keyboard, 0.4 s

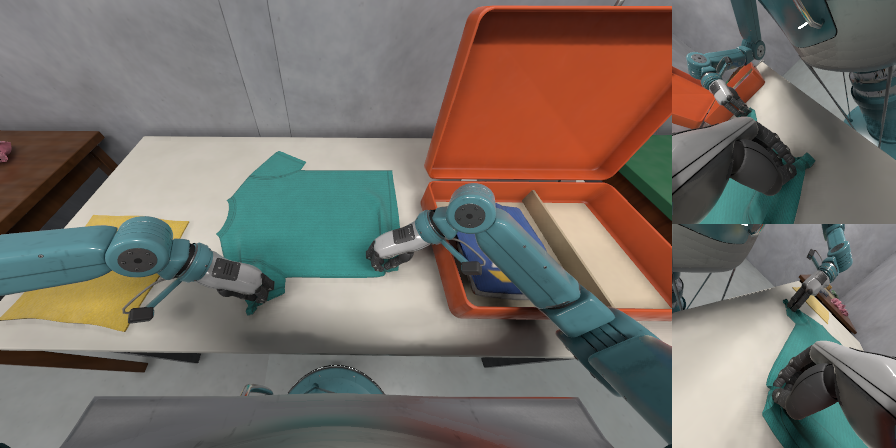R 114 476 222, 0 100 0, -100 0 4, 0, tips 17 44 121, 22 57 124, 5 56 122. L -173 476 152, 0 100 1, -100 0 -3, 0, tips 17 -44 121, 22 -57 124, 4 -53 122. Base. Head 0 54. Camera 491, 0 81 58, 100 0 0

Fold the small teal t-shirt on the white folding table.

R> a3 f1 s1 thumb -1 2 -1 index 0 -2 -1 middle 0 -2 0 L> d3 thumb 1 -3 -1 index 0 3 -1 middle 0 3 0
